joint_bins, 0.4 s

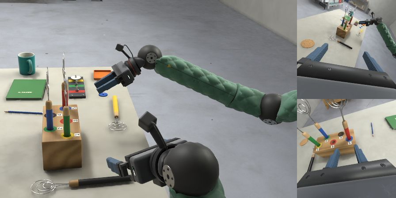R joints 56 15 -43 79 -117 55 -14, 1011 73 185, 49 72 -49, 81 -59 -5, 46. L joints -8 40 44 144 -103 77 5, 517 458 304, 83 -39 -40, -38 -92 13, 110. Torso joints 639. Camera 82 1008 750, 55 -72 -42, -78 -62 5

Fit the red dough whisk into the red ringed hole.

138 110 122 98 119 117 121 107 128 128 128 129 128 128 129 255 128
